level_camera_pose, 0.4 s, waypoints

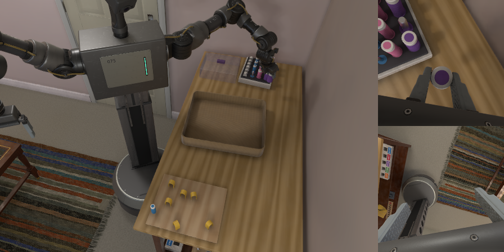R -589 722 577, 0 100 0, -96 0 -29, 110. L 498 1029 1311, 41 87 27, 56 0 -83, 33. Base. Camera 1194, 0 75 66, 100 -1 0
R353681394500600500404500471110 L625757578541587527556500417033 B500500500

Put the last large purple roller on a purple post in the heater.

L633759618529587540581500442027
